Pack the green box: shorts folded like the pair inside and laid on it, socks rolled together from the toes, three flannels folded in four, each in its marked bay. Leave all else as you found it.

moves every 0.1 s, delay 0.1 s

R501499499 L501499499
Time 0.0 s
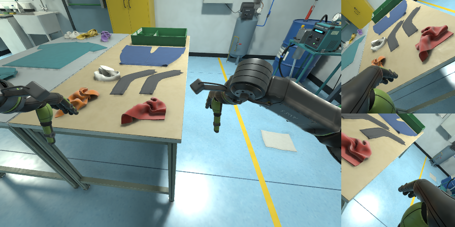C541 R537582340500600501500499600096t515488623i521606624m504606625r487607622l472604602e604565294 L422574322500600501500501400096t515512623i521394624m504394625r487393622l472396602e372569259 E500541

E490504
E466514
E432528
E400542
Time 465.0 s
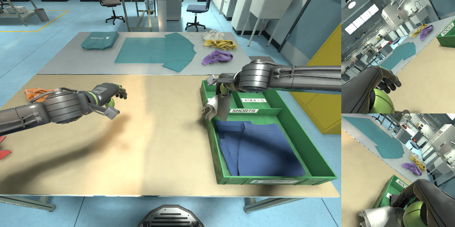C550 R550599357500599514500486599002t509544621i521558625m504563626r487557622l472556609e616533285 L453598345509594533475534409050t515486625i521421625m504421625r487421622l472418609e377557269 E500550

B499447501
B499450501
B499454500
B499459500
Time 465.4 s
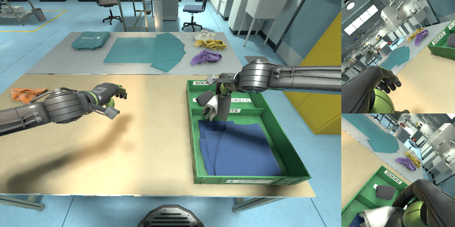C550 R550599357500599514500486599002t509544621i521558625m504563626r487557622l472556609e612533285 L453598345509594533475534409050t515486625i521421625m504421625r487421622l472418609e374556269 E500550

B499464500
B500469501
B500474501
B500480500
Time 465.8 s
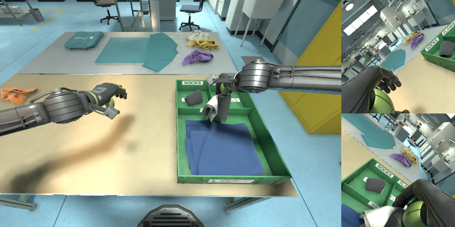C550 R550599357500599514500486599002t509544621i521558625m504563626r487557622l472556609e612533286 L452598345509594533475534409050t515486625i521421625m504421625r487421622l472418609e374557269 E500550

B500486500
B500491500
R498498499 B500495500
B504490500
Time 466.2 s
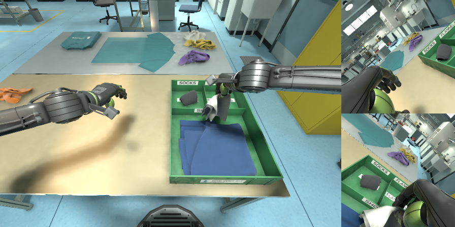C550 R550599357500599514500486599002t509544621i521558625m504563626r487557622l472556609e612533285 L452598345509594533475534409050t515486625i521421625m504421625r487421622l472418609e374556269 E500550

B511477500
B517463501
B519457500
B518459500
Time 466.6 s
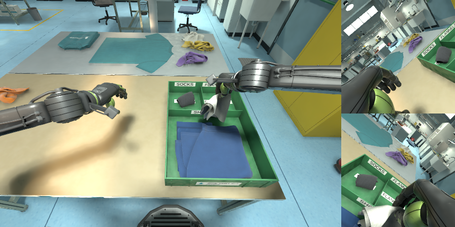C550 R551598358501599514500486599002t509544621i521558625m504563626r487557622l472556609e616533287 L454598346510594533476534409050t515486625i521421625m504421625r487421622l472418609e378557271 E500550

B514469500
B507484500
R489494494500500499500
hold
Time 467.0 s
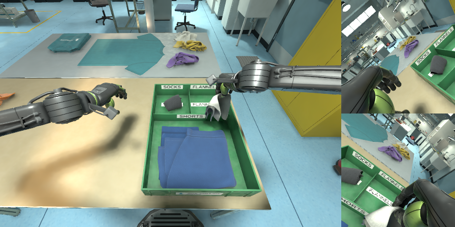C550 R549599356499599514501486599002t509544621i521558625m504563626r487557622l472556609e609533284 L451598344508594533475533409050t515486625i521421625m504421625r487421622l472418609e370556267 E500550

hold
hold
R508503503
hold
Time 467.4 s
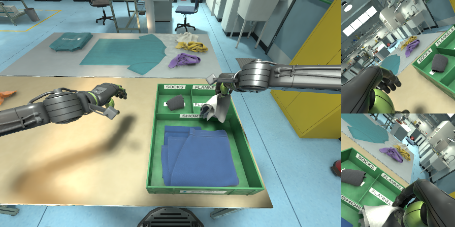C550 R550598357501599514500486599002t509544621i521558625m504563626r487557622l472556609e615533286 L453598345510594533476534409050t515486625i521421625m504421625r487421622l472418609e376557270 E500550

hold
hold
hold
hold
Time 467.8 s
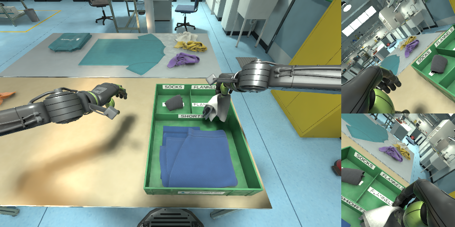C550 R550599357500599513501487599002t509544621i521558625m504563626r487557622l472556609e612533285 L453598345509594533475534409050t515486625i521421625m504421625r487421622l472418609e374556269 E500550

hold
hold
hold
hold
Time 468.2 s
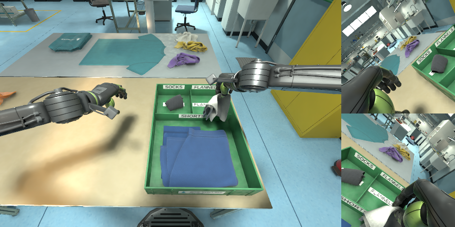C550 R550599357500599513501487599002t509544621i521558625m504563626r487557622l472556609e613533285 L453598345509594533475534409050t515486625i521421625m504421625r487421622l472418609e375556269 E500550

hold
hold
hold
hold
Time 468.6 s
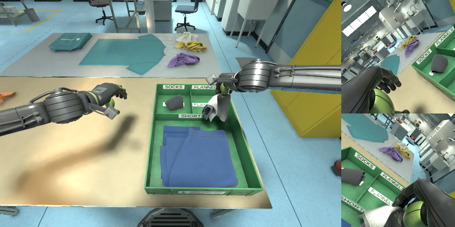C550 R550599357500599513501487599002t509544621i521558625m504563626r487557622l472556609e613533285 L453598345509594533475534409050t515486625i521421625m504421625r487421622l472418609e375557269 E500550

hold
hold
hold
hold
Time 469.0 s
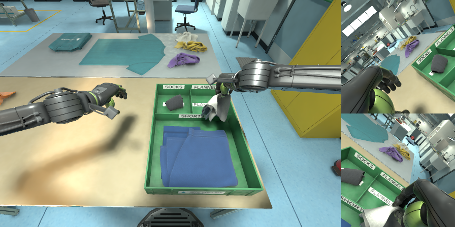C550 R550599357500599513501487599002t509544621i521558625m504563626r487557622l472556609e613533285 L453598345509594533475534409050t515486625i521421625m504421625r487421622l472418609e375556269 E500550

hold
hold
hold
hold
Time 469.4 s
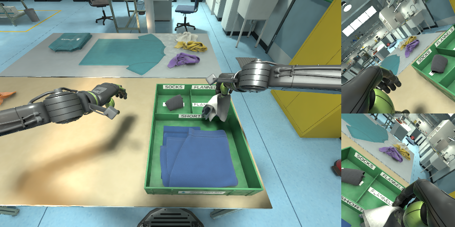C550 R550599357500599513501487599002t509544621i521558625m504563626r487557622l472556609e613533285 L453598345509594533475534409050t515486625i521421625m504421625r487421622l472418609e375556269 E500550

R503507504499500500500
R506515509
R507518511498501500500
R506518511498501500500
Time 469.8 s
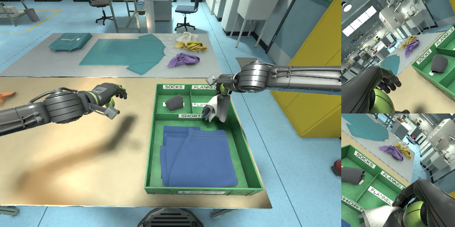C550 R551601359500599512501488599002t509544621i521558625m504563626r487557622l472556609e612535287 L453598345509594533475534409050t515486625i521421625m504421625r487421622l472418609e375557269 E500550

R506517510498501500500
R506517510498500500500
R507517510498500500500
R506516511499501500500e493506508
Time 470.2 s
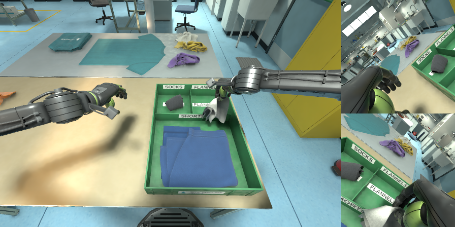C550 R554610364500600508502492600002t509544622i520558625m504563626r487557622l472556609e610538289 L453598345509594533475534409050t515486625i521421625m504421625r487421622l472418609e375556269 E500550

R504513513499501500500e490504510
R502510516499500500500e488503511
R501509516499500500500
R502508516499500500500
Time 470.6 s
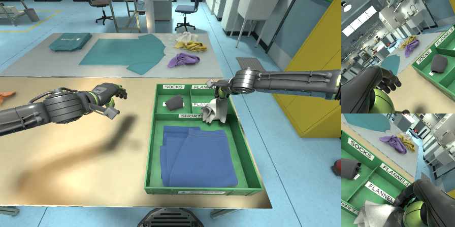C550 R556616370500600506502494600002t509543622i520558625m504563626r487557622l472556609e607540293 L453598345509594533475534409050t515486625i521421625m504421625r487421622l472418609e374556269 E500550

R502508516499500500500t510530484
R501508517499500500500
R501510517
R501511518
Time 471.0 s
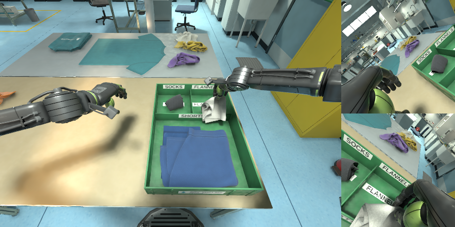C550 R556620377500600504502496600002t509543622i520558625m504563626r487557622l472556609e602543297 L453598345509594533475534409050t515486625i521421625m504421625r487421622l472418609e375556269 E500550

R501512518
R501511518
R501512518
R501513518e481511511
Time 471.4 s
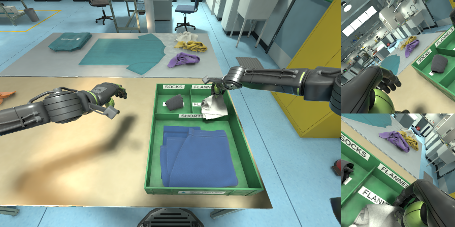C550 R556625385500600503502497600002t509543622i520558625m504563626r487557622l472556609e596547301 L453598345509594533475534409050t515486625i521421625m504421625r487421622l472418609e375556269 E500550

R501513516
R501513515502500500500
R501514513
R500513514502500500500
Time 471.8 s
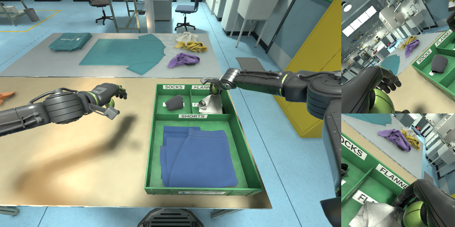C550 R557633393500600504502496600002t509543622i520558625m504563626r487557622l472556609e590553305 L453598345509594533475534409050t515486625i521421625m504421625r487421622l472418609e375557269 E500550

R501514514503500500500
R500513513
R500508507
hold
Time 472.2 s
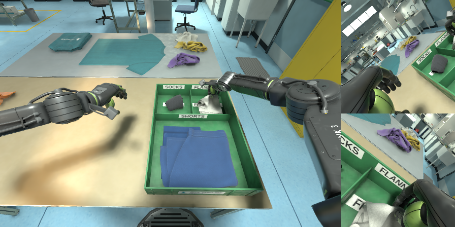C550 R557638399500600506502494600002t509543622i520558625m504563626r487557622l472556609e583561307 L453598345509594533475534409050t515486625i521421625m504421625r487421622l472418609e375557269 E500550

hold
hold
hold
R501498499
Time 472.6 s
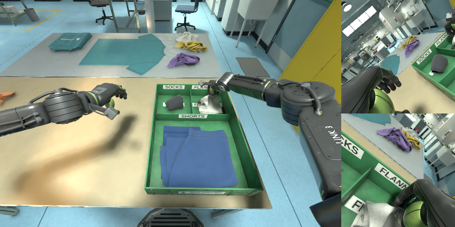C550 R557640401500600507502493600002t509543622i520558625m504563626r487557622l472556609e582561308 L453598345509594533475534409050t515486625i521421625m504421625r487421622l472418609e375557269 E500550

R502498499
L501499499
hold
hold
R501502504501504503500
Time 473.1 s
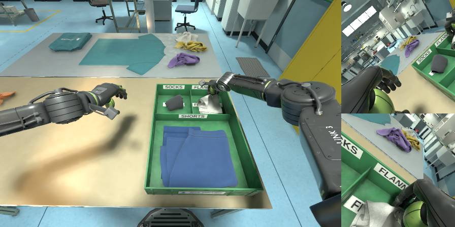C550 R557640401500600507502493600002t509543622i520558625m504563626r487557622l472556609e582561307 L453598345509594533475534409050t515486625i521421625m504421625r487421622l472418609e375557269 E500550

R501506509502508506500
R501508511502509507500
R501508511502509506500t511530484
R501509507503508504500
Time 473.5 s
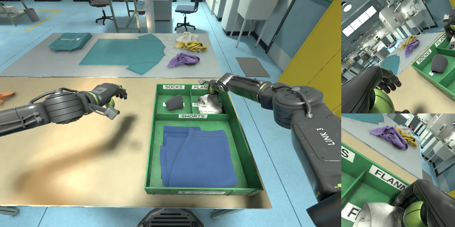C550 R557642404494599509511492599002t508544622i520558625m504563626r487557622l472556609e578566308 L453598345509594533475534409050t515486625i521421625m504421625r487421622l472418609e375557269 E500550

R501510502503507503500
R502511500503507502500
R501511499503506501500
R500506499503504501500
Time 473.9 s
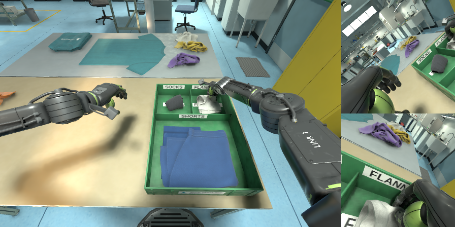C550 R558646407490599512521490597002t508544621i520558625m504563626r487557622l472556609e573571308 L453598345509594533475534409050t515486625i521421625m504421625r487421622l472418609e375557269 E500550

hold
hold
hold
Rt511527487i500483493
R501499496t509513495i500490496m500491496r500498499l500503500
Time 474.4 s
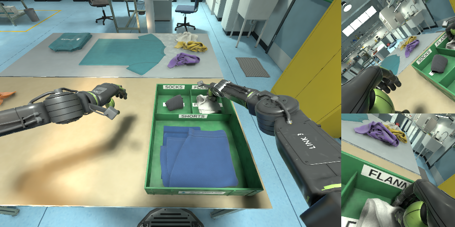C550 R558649408490598516526487596001t508544621i520558625m504563626r487558622l472556609e571573308 L453598345509594533475534409050t515486625i521421625m504421625r487421622l472418609e375557269 E500550

Rt507496501i500499499m500496498r500502499l500506500
R501499496t506487503i499505500m500500499r500506499l499509500
R500499496t508486503i499506500r500507500l500507500
R501498496t506486501i499507500m500504499r500507500l500506500
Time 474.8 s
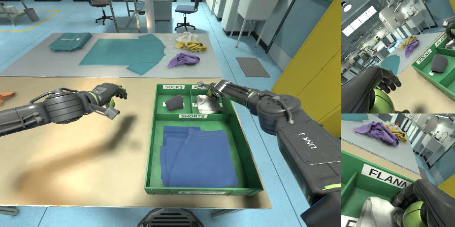C550 R558649407490598516526487596008t512538623i522560625m504562625r487560621l472562609e572572308 L453598345509594533475534409050t515486625i521421625m504421625r487421622l472418609e375557269 E500550

Rt504489500l501504500
R500498497t502490500i500504500m500505500r500504500l500505500
R500498496t500492500i500503500m500504501r500503500l500504500
R500497496t499494500i500503500m500504500r500503500l500504500
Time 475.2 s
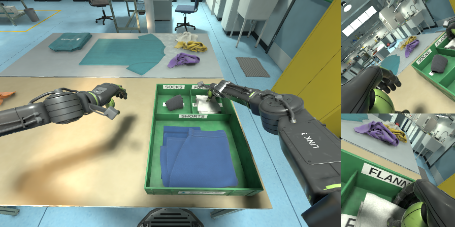C550 R558649407490598516526487596028t518523624i521567625m504566625r487567621l473569609e573571308 L453598345509594533475534409050t515486625i521421625m504421625r487421622l472418609e375557269 E500550

R501491496499498499500t498496500m500502500
R501485495499496499500i500502500m500502500r500502500l500502500e509486501
R501483495500496499500t498501500i501500500m500501500r500498500l500498500e510483501
R501483495500496499500t499504500i500502500m500502500r500502500l500502500
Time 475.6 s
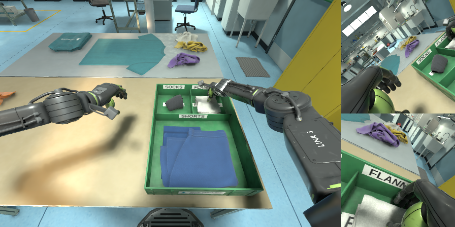C550 R558647406491598515524488596037t517517624i521570625m504570625r487570621l472573609e576568308 L453598345509594533475534409050t515486625i521421625m504421625r487421622l472418609e375557269 E500550

R502483495500495498500
R501482494500495498500t500501500i500503500m500503500r500504500l500504500
R503479489500495499500
R504475484500494499500t499498500i500503500m500503500r500503500l500503500
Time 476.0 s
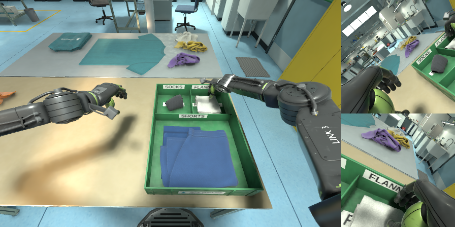C550 R558640404492599514517487598036t516521624i521572625m504572625r487572621l472574609e582561308 L453598345509594533475534409050t515486625i521421625m504421625r487421622l472418609e375556269 E500550

R506472481500494499500
R505471481500494499500t500497500i500503500m500503500r500503500l500503500
R505472481500494499500e521476488
R504475483500494499500
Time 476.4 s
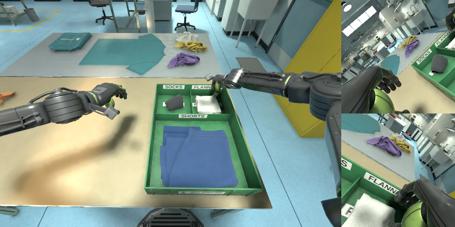C550 R560627397493599514508486599042t515518624i521575625m504575625r487576621l472578610e593552303 L453598345509594533475534409050t515486625i521421625m504421625r487421622l472418609e374556269 E500550

R503484489
R501494495
hold
hold
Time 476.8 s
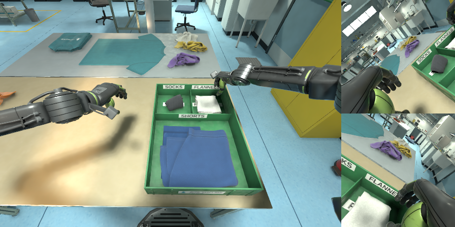C550 R561621393493599514502486599045t515517624i521577625m504577625r487577621l472579610e598546300 L453598345509594533475534409050t515486625i521421625m504421625r487421622l472418609e375556269 E500550

hold
Ri500501500
Rt515505501i501511500m500505501r500501500
Rt541527493i502533495m500521503r500513501l499504499
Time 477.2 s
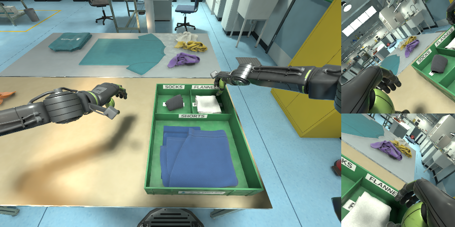C550 R561621393493599514502486599045t516517624i521578625m504577625r487577621l472579610e598546300 L453598345509594533475534409050t515486625i521421625m504421625r487421622l472418609e375556269 E500550

Rt551549477i504554482m500544498r498537497l495517496
Rt535564461i504547477m500559484r496554485l491528489
Rt500564454i503527482m500547480r496549477l491532483
Rt487541470i502511490r497529480l494524483
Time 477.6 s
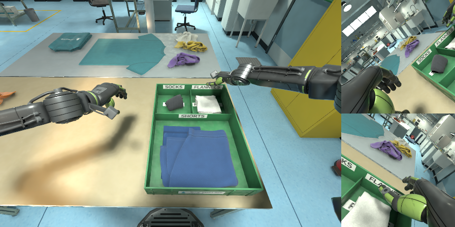C550 R561621393493599514502486599044t573574596i525633607m504633619r484624614l465602602e598546300 L453598345509594533475534409050t515486625i521421625m504421625r487421622l472418609e375556269 E500550

Rt488518487i501507493m500510491r499508494l497511490
Rt497500502i497494506m500499501r500498502l499504495
Rt497486510i491464524m499457518r501476516l500494504
Rt489472513i491430528m500411503r504426512l504463515
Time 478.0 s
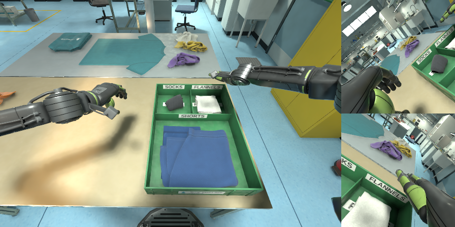C550 R561621393493599514502486599025t559601577i525636605m504645610r483638604l461619589e598546300 L453598345509594533475534409050t515486625i521421625m504421625r487421622l472418609e375556269 E500550

Rt477460508i495422515m502407465r507407475l513428498
Rt468456495i499449502m503444453r506433452l515433470
Rt477469495i500478497m502484470r503475454l504461461
Rt487485495i500495499m501497491l504490475
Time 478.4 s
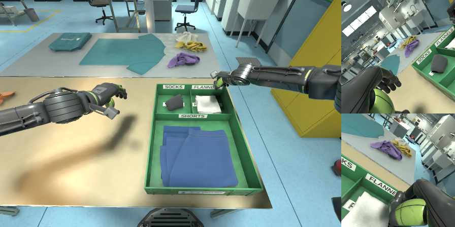C550 R561621393493599514502486599000t531555584i517556627m506544583r490542578l473541578e598546300 L453598345509594533475534409050t515486625i521421625m504421625r487421622l472418609e375556269 E500550

Rt495495498m500500494l503499492
R500499498500499499500t497497498i500494498m500500495l502500495
R498499496500492499500e502505500
R495499494499485498500l501500497e505507497
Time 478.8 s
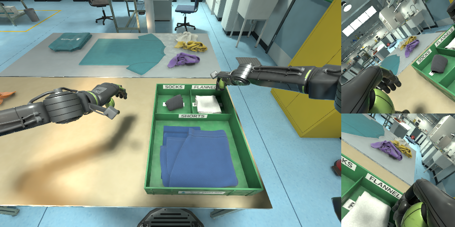C550 R561621393494599514500486599000t522545581i517550625m506544575r490540566l477539562e598546300 L453598345509594533475534409050t515486625i521421625m504421625r487421622l472418609e375556269 E500550

R495499493499482498500e504506498
R494498493499481499500i500498500e503504498
R494499493499481499500i500499500e502507499
R493499493500481498500
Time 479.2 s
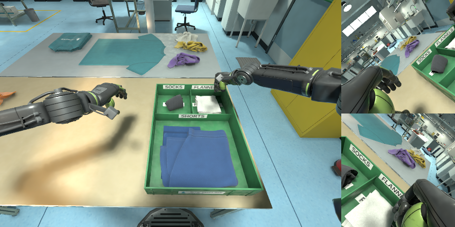C550 R559621390493599510474488596000t521544580i517548625m506543574r490540566l478538560e600548299 L453598345509594533475534409050t515486625i521421625m504421625r487421622l472418609e375557269 E500550

R494500492499481498500
R494498492499481498500i500501500
R494498492499481498500
R493499493500481498500
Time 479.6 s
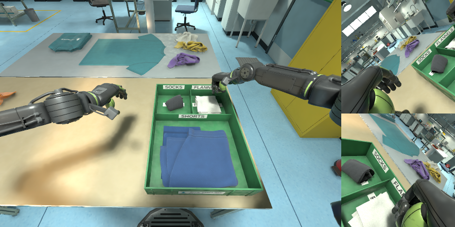C550 R556621388494600507448491585000t521544580i517546624m506543574r490540566l478538560e602553298 L453599345509594533475534409050t515486625i521421625m504421625r487421622l472418609e375557269 E500550

R493499493500481498500i500502501
R494499493499481498500i500502501
R494498493499481498500
R493499492499481498500
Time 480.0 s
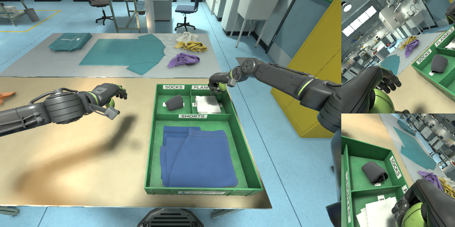C550 R553621385495600504427494568000t521544580i518547624m506543574r490540566l478538560e600559299 L453599345509594533475534409050t515486625i521421625m504421625r487421622l472418609e375557269 E500550

R493499492499481498500
R493498493499482498500e484502509
R494498493499482498500e482501511
R494498493499481498500e480503509
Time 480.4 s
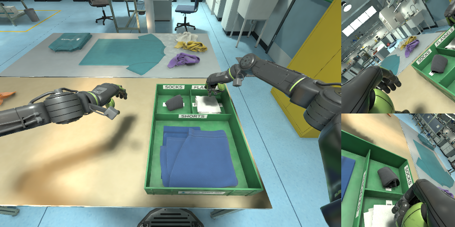C550 R550621382497600502411497545000t521544580i518548625m506543574r490540566l478538560e595561301 L453598345509594533475534409050t515486625i521421625m504421625r487421622l472418609e375556269 E500550

R493498493499481499500e477502511
R494499493499483498500
R497499495500490499500
hold
